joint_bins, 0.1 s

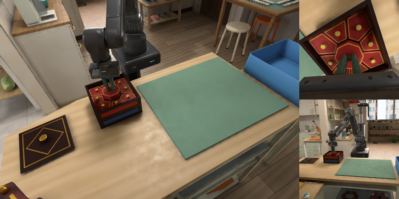R joints 28 35 89 0 57 -5, 449 -285 120, 0 0 -100, -39 -92 0, 13. Torso joints 473. Base. Camera 1037 -361 616, -64 28 -72, 45 89 -6

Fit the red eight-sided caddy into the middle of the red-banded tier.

128 129 129 128 127 128 0 128 128 128 128
